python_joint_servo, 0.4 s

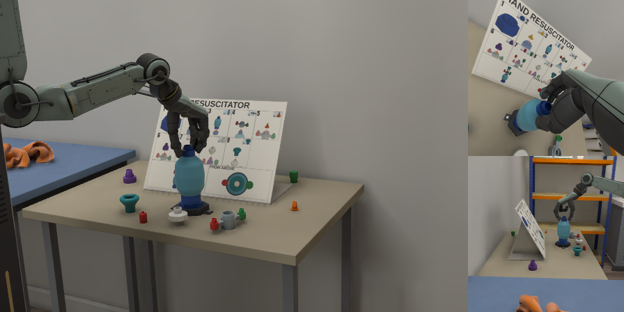R joints 33 -6 109 11 -68 -18, 487 -197 940, 0 -1 -100, 96 -26 0, 44, tips 19 25 148, 31 88 150, 9 89 149, -13 48 80. Torso joints 821. Base. Camera -890 -992 1328, 87 42 -25, 42 -91 -4
arm.servo_j([0.570, -0.100, 1.907, 0.188, -1.190, -0.321])
arm.gripper.move(0.044)
arm.move_thumb(0.019, 0.025, 0.148)
arm.move_index(0.031, 0.088, 0.150)
arm.move_middle(0.009, 0.089, 0.149)
arm.move_ring(-0.013, 0.048, 0.080)
torso.move(0.821)
base.move(0.000, 0.000, 0.000)

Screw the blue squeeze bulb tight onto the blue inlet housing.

arm.servo_j([0.698, 0.006, 1.792, 0.509, -1.397, -0.909])
arm.move_thumb(0.020, 0.025, 0.148)
arm.move_index(0.031, 0.088, 0.149)
arm.move_middle(0.008, 0.088, 0.149)
